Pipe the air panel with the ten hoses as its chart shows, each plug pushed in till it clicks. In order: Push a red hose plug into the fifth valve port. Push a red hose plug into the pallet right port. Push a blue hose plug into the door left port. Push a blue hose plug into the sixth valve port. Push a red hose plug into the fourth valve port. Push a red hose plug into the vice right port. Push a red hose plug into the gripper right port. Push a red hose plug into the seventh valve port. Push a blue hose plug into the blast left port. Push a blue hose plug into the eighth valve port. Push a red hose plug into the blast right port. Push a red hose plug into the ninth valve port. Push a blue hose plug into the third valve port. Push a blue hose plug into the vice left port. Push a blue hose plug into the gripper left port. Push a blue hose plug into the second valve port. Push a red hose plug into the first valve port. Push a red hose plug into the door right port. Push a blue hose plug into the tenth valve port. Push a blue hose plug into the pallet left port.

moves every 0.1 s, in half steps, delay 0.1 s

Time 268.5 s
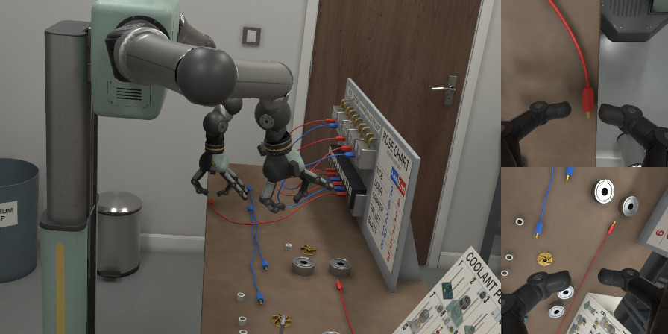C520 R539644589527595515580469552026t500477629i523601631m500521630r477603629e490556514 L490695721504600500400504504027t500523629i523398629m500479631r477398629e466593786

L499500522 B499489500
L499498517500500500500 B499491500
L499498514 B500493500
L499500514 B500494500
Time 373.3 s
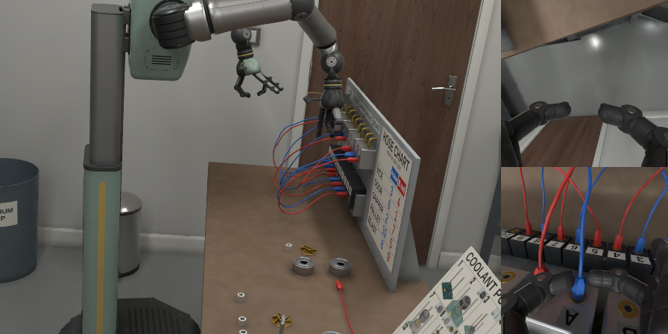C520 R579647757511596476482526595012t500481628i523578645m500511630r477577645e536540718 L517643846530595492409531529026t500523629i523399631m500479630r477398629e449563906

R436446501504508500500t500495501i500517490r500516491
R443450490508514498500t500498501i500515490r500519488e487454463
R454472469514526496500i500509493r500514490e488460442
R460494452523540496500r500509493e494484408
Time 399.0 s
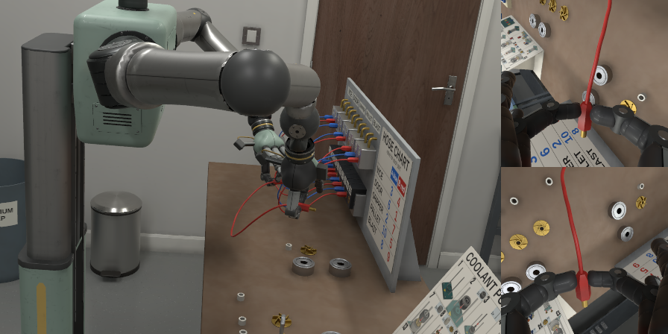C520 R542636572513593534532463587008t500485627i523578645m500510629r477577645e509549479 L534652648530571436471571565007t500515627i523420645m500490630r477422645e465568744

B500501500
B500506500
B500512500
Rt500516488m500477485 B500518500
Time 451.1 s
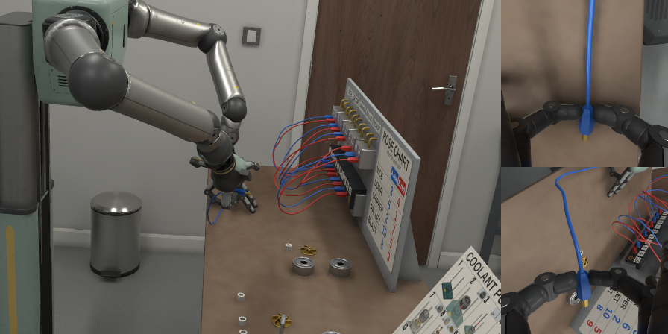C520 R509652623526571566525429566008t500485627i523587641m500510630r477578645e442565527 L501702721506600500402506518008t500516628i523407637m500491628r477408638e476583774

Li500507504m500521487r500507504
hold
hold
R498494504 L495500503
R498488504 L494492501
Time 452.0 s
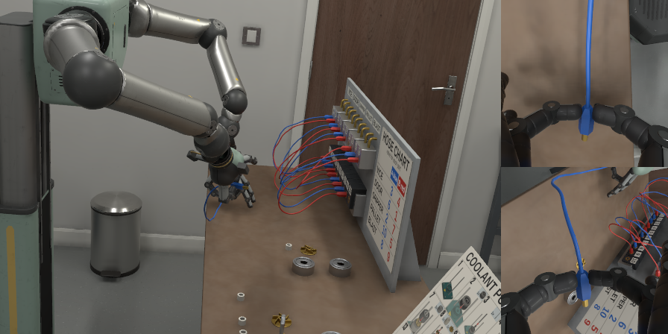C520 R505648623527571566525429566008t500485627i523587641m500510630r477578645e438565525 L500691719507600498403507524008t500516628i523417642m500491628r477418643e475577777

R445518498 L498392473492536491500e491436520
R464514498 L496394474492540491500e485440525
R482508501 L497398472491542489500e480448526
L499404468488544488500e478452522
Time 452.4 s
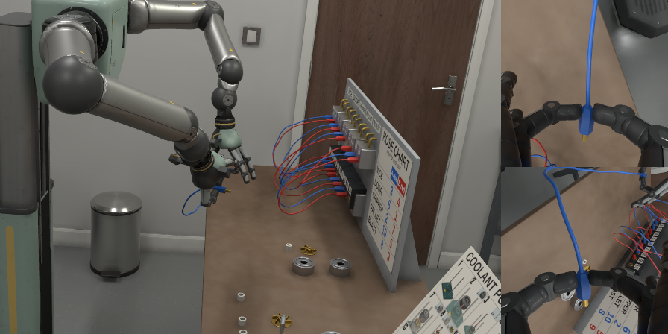C520 R496651623527571566525429566008t500485627i523587641m500510630r477578645e433567523 L500668712513599489415517550008t500516628i523422645m500491628r477421645e471563783

L499410468488548488500e477454521
L495414468488550488500t500483487m500521488r500501500e474462523
L496412465487548487500e475464520
R496498500 L497418467490546487500
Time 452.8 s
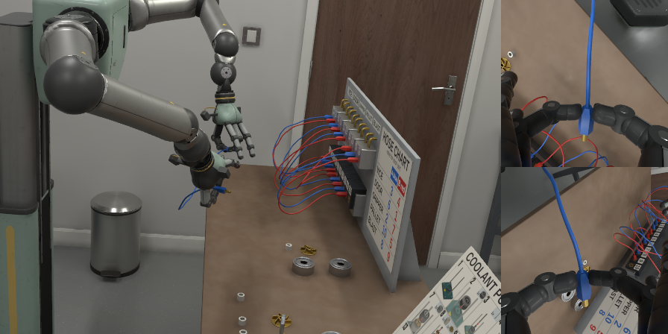C520 R496651623526571566525429566008t500485627i523587641m500510630r477578645e433567523 L500648704516595475441530575008t500516628i523422645m500491629r477422645e465554788

L498432473491538489500
L498448480493528492500
L498470489495518496500
L501488497
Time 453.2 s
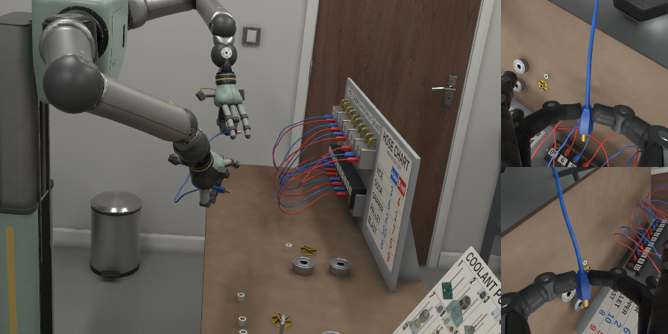C520 R496652623526571566525429566008t500485627i523587641m500510630r477578645e433567523 L499637700515593467462537585008t500516628i523422645m500490629r477423645e462550790

hold
hold
hold
B503502500
Lt500483487m500521489 B511508500
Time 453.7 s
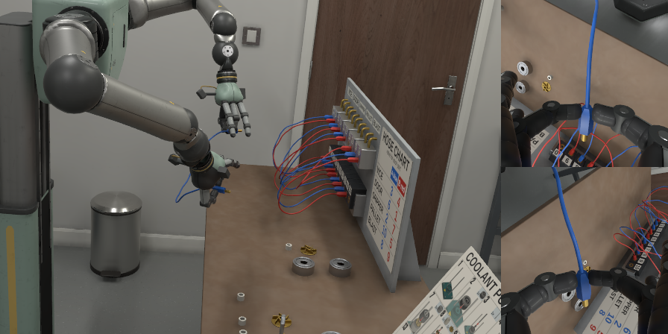C520 R496652623526571566525429566008t500485627i523587641m500510630r477578645e433567524 L500637699515593466462537585008t500516628i523422645m500490629r477423645e463550790

L499500503 B523515500
B534522500
B542528501
B546532501
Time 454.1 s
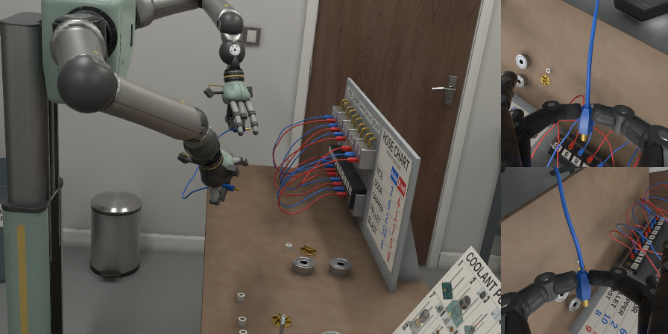C520 R507651630527570566524429566008t500485627i523587641m500510630r477578645e447567533 L510636707516593467462537585008t500515628i523422645m500490630r477423645e476550800

B547532500
B545530500
B539527500
B531521500
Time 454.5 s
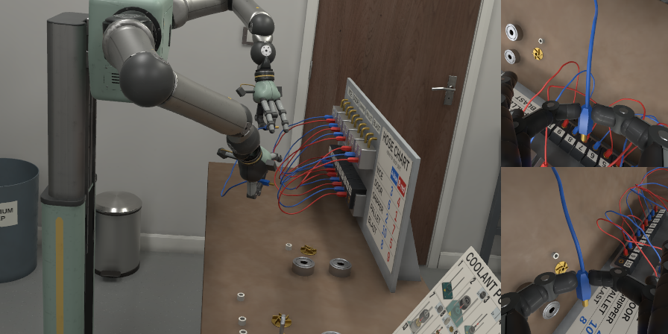C520 R528652646526571566525430567008t500485627i523587641m500510630r477578645e466567547 L531637722515593466462537585008t500515628i523422645m500490630r477423645e495550814

B520513500
B510506501
Lm500523485
Lt500482488m500527482
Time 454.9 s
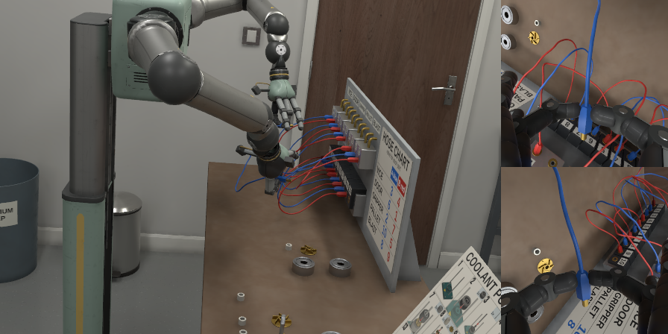C520 R535652651526571565525430567008t500485627i523587641m500510630r477578645e471567550 L539637728515593466462537585008t500514627i523422645m500489632r477423645e500550818

hold
hold
Lm500528480
hold
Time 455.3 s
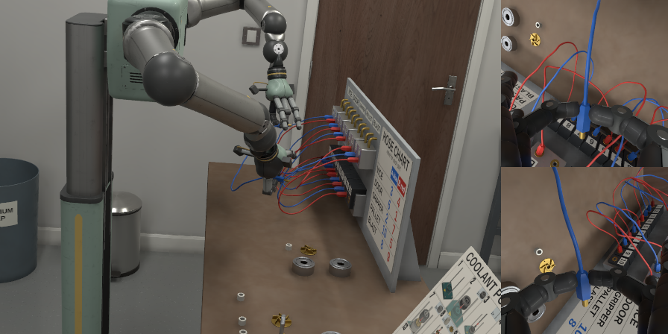C520 R534651650526571566524429566008t500485627i523587641m500510630r477578645e471567551 L538637727515593466462537585007t500513627i523422645m500488633r477423645e500550817

hold
hold
R495498499
hold
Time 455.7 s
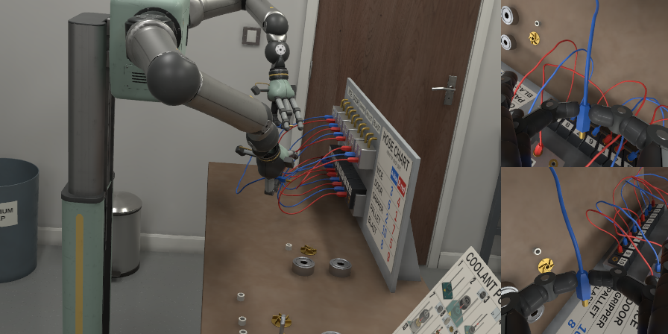C520 R535652650526571566524429566008t500485627i523587641m500510630r477578645e471567551 L538637727515593466462537585007t500513627i523422645m500488633r477423645e500550817

Lm500529479
hold
R503500505 L501500502500502500500
R507504508502498499500 L507498503503506501500
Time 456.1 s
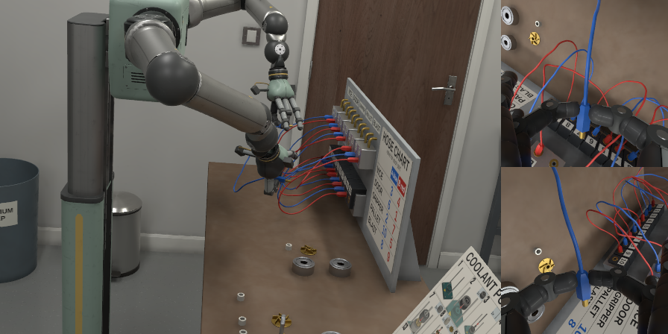C520 R535652650526571566524429566008t500485627i523587641m500510630r477578645e472567551 L538637727515593466462537585007t500513627i523422645m500488633r477423645e500550817

R523518519506492499500 L520498507510514501500
R546538533511484496500 L542498512517526501500
R564552545518480494500 L562498514522534501500
R577560554519478493500 L573498517524540502500t500483489m500529478
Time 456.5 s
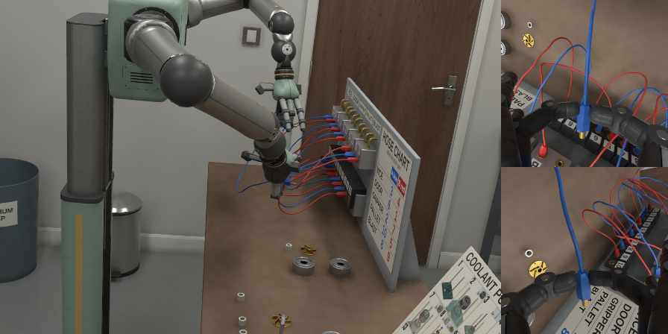C520 R542658656522566572517425563008t500485627i523587641m500510630r477578645e487570557 L545637729510596473475528593007t500513627i523422645m500488633r477423645e507547810

R578562556519478493500 L572506515523536503500e550472428
R576560557519478493500 L570516512519528500500
R577556554518480494500e586560589 L565526508512518500500
R578552549513484495500e574560593 L559536502
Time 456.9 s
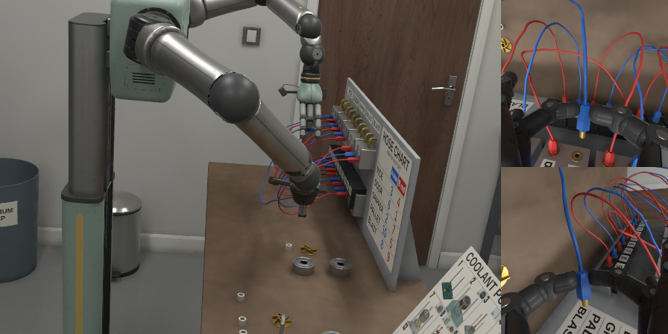C520 R560672669511553584504415553008t500485627i523587641m500510630r477578645e507582574 L562639732503599486498514599007t500513628i523422645m500488633r477423645e517544796

R576542545509490495500e557556587 L548538499502502499500
R565532547t500516488m500477486e542546578 L532530499
R545522557 L513518499
R521512571 L502506499m500529477
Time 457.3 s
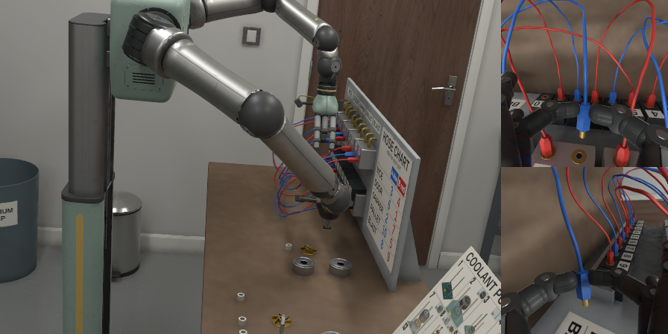C520 R576681680506548587499412548008t500485627i523587641m500510630r477578645e517592591 L572647732502599488500512599007t500513628i523422645m500488633r477423645e521547790

R504506581
R498504583
R497504574
R495506559 L498500501
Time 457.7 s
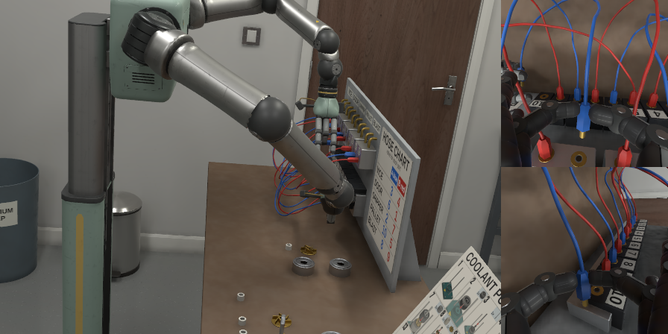C520 R578682697506548587499412548008t500485627i523587641m500510630r477578645e521596601 L572647732503599488500512599007t500513628i523422645m500488633r477423645e521548790

R495506543
R494504522
R496500509
hold
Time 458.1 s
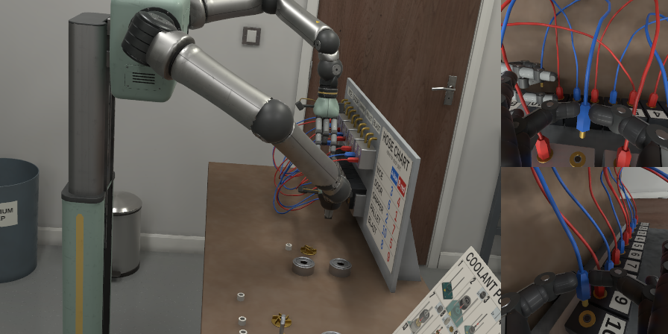C520 R577684705506548587499413549008t500485627i523587641m500510630r477578645e522598605 L572648732503599488500512599007t500513628i523422645m500488633r477423645e521548790

Lt500484489m500530476
hold
hold
hold
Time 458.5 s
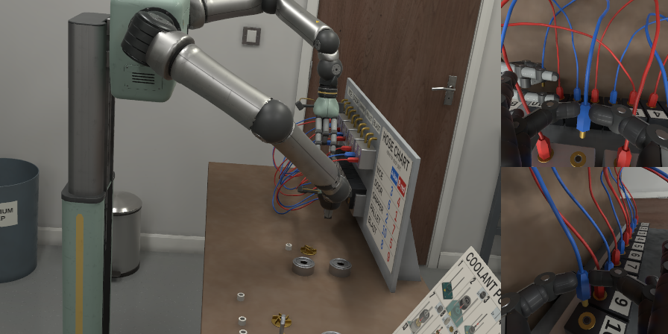C520 R577684705507548587499413549008t500485627i523587641m500510630r477578645e522598605 L572647732503599488500512599007t500514628i523422645m500489632r477423645e521548790

hold
R500498500 L501498497
R504498500 L505498497501498497500
R506498499 L511498496
R508498498499502498500 L514498496500500496500
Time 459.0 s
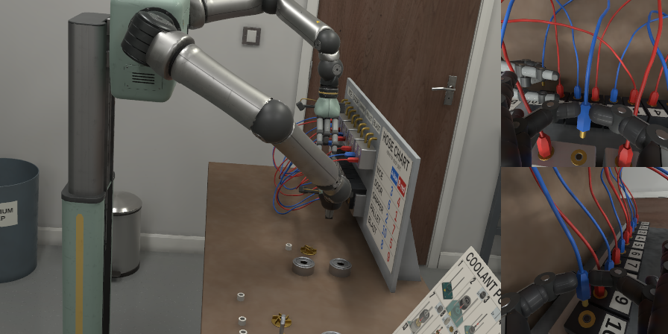C520 R578684705507548587499413549008t500485627i523587641m500510630r477578645e522598606 L574647731504599488500512599007t500514628i523422645m500489632r477423645e522548789

R506498499 L510498497
L503498498
hold
hold
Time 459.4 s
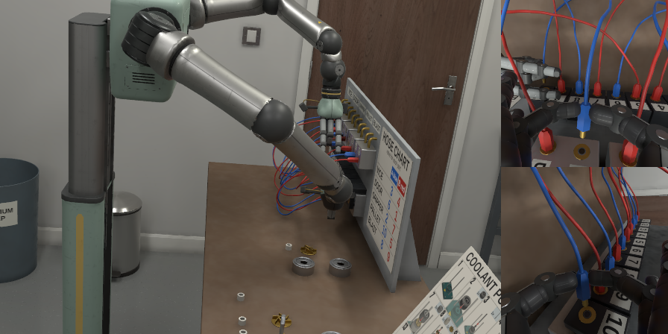C520 R579684705508549587499413549008t500485627i523587641m500510630r477578645e522598606 L575647731506599488500512599007t500514628i523422645m500489632r477423645e522548788

R502494496501498502500 L501494502499498498500
R510492494500496504500 L507490503
R512494497 L513492502
R513496499 L517494501
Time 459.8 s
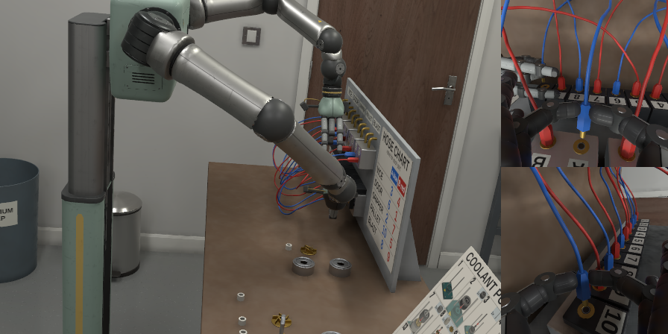C520 R581683704505549587500413549008t500485627i523587641m500510630r477578645e523598608 L577646731506599487499513599007t500514628i523422645m500489632r477423645e522548788

R511500503 L514496501
R509500507 L512498500t500484490m500529475
R507502508 L512502500
R508502505 L509506499
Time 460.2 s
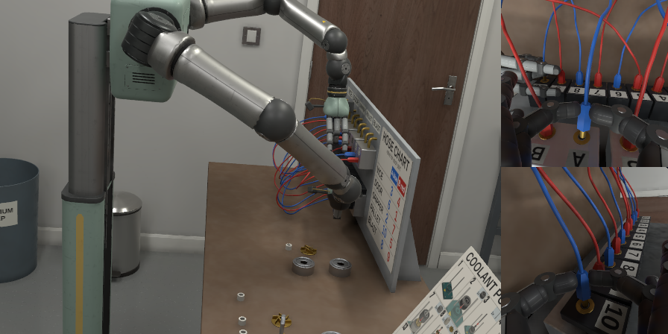C520 R584684705505549587500413549008t500485627i523587641m500510630r477578645e524599611 L581646731506599487499513599006t500514629i523422645m500490631r477423645e523548786

R505498501 L509506499
R505494497 L509504499
R509492492501502497500 L506500499
R513492490501504497500 L504498500
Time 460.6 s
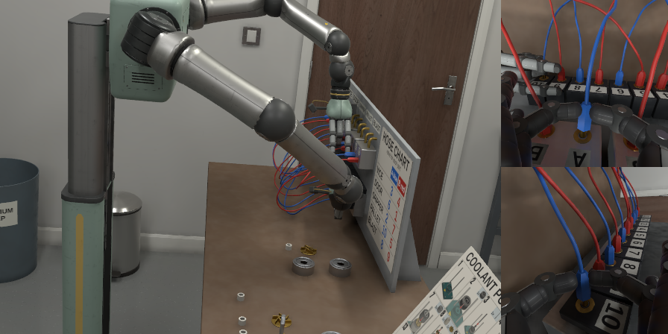C520 R585684705505548587500413549008t500485627i523587641m500510630r477578645e524599612 L583647731506599487499513599006t500514629i523422645m500490631r477423645e524549784

R512494493 L505494497501504497500
L508490493500506496500
hold
Lt500482488m500527477
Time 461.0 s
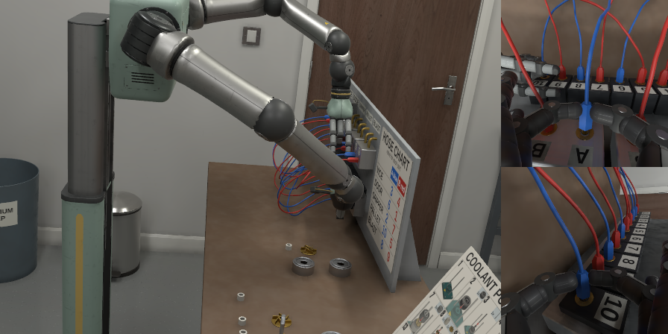C520 R586683705506548587500413549008t500485627i523587641m500510630r477578645e524599611 L583647730507599487502513599006t500515629i523422645m500491631r477423645e524549784

hold
hold
hold
hold
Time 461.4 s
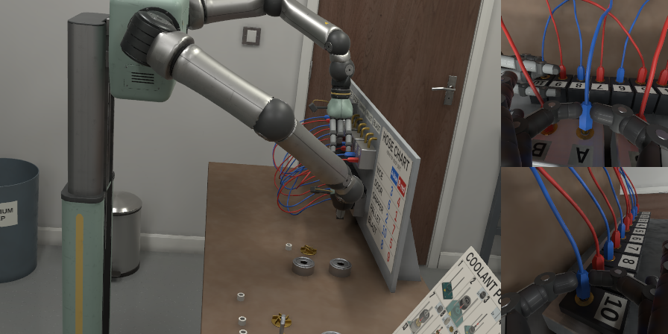C520 R586683705507548587500413549008t500485627i523587641m500510630r477578645e524599611 L583647730507599487502513599007t500515629i523422645m500490631r477423645e524549784

hold
hold
R509496495500506496500 L513492490500508493500
R512496493500510493500 L519492489502512487500
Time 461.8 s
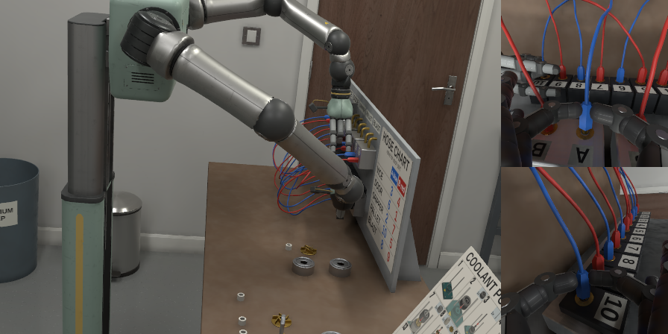C520 R586683705508549587500413549008t500485627i523587641m500510630r477578645e523599611 L584647730509599487504512599007t500515630i523422645m500491631r477423645e524549783

R516496492t500515489m500477485 L514492489501510490500
R519496493 L517490490
R522498494 L518494491
R523498496 L519496493
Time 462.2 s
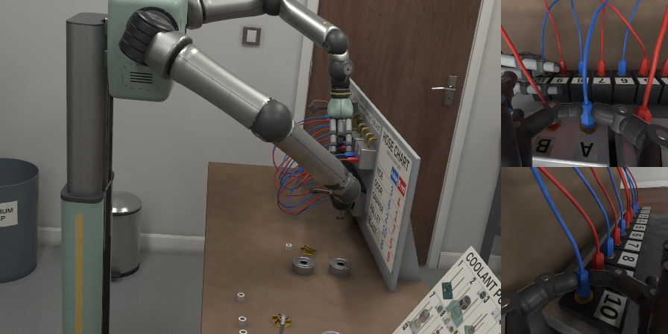C520 R587683705511548587500413548008t500485627i523587641m500510630r477578645e523600611 L585646730511599488508511599007t500515630i523422645m500491631r477423645e524549783

R524496493 L521494492t500481485m500526478
Rt500514492m500475481 L521492492
R525494492 L521492492
L518492491
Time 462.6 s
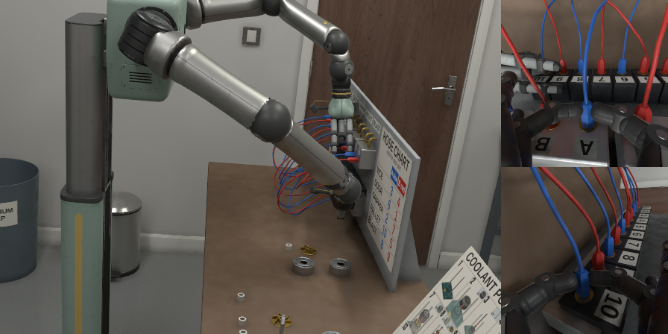C520 R588683704511548587499413548008t500485627i523587641m500510630r477578645e523600612 L586646730511599488508511599007t500515630i523422645m500491631r477423645e525549782

hold
hold
R518496491
R516496492 L514492492
R514496492 L511492491
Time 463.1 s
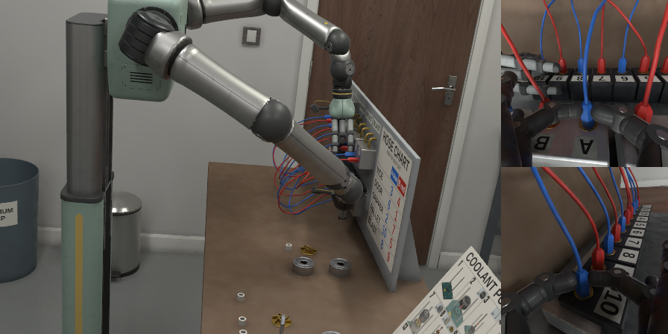C520 R588683704511548587500413548008t500484627i523587641m500510629r477578645e523600612 L586646730511599488508511599007t500515630i523422645m500491631r477423645e525549782

R509496495e504492502 L508494493
R502496496 L500496496
R498498497t500508496m500486492 L497496495499502498500t500490494m500515491
R496498498t500500499m500499500 L495496496t500501500m500501500
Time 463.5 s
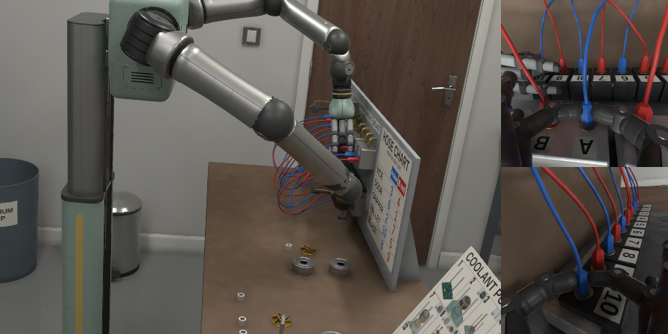C520 R588683704512548587499413549008t500484627i523587641m500510630r477578645e524599610 L586646730512598487508512599007t500515630i523422645m500491631r477423645e524549784

Rt500499500m500499500 L494496494m500499500
R497496495m500500499 L492496495t500501500
R494492485t500499499m500500499 L484494496
R488486472m500500499 L468488498t500501500i500498499m500498500r500498499e493488511
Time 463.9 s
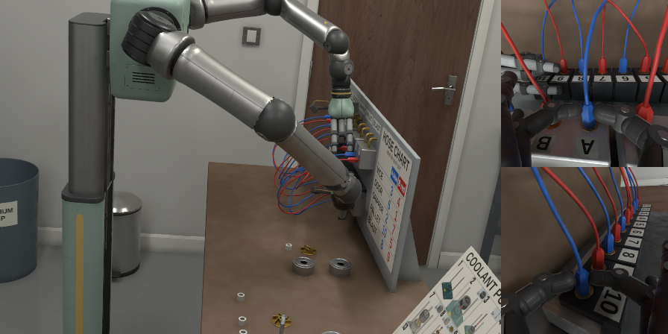C520 R588683703512548587499413549012t500483627i523587641m500512630r477578645e523598609 L585646730512598487509512599010t500518631i523422645m500490631r477423645e523548785

R478480455t500497500m500502500 L452472498t500503499m500496500e486478520
R467476436t500494501i500506496m500508500r500510495 L441454503t500505499i500489494m500492500r500489495e477472532
R455476420i500511492m500509501r500515491 L435444508500496500500t500507499i500486492m500490500r500486493
R448476412t500497501i500511492r500515491 L434440518498490501500t500504499i500483489r500484490
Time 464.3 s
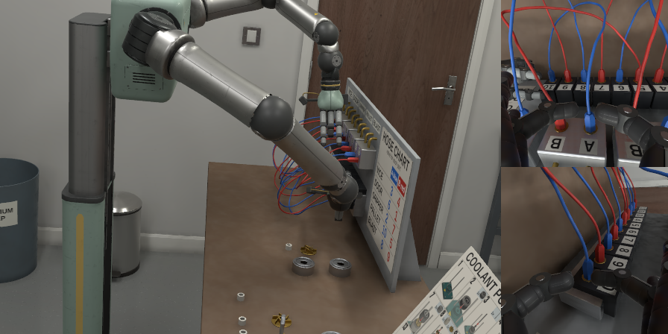C520 R581678690512548587499413549022t500478628i523592638m500517630r477586641e519593594 L573637730513598487508512599021t500522630i523413641m500483631r477413641e518542793

R445476412499500503500t500499501i500508493r500513491e465466425 L439454534494478501500t500501499m500496499r500487491
R446474409498504504500i500507494r500511492e456458422 L443476553491462501500i500491493r500490492
R448464412492512507500i500504497r500508494e447450420 L445494568489450502500i500494495r500493494
R447450415482524513500r500505496e435436415 L446502574489446502500
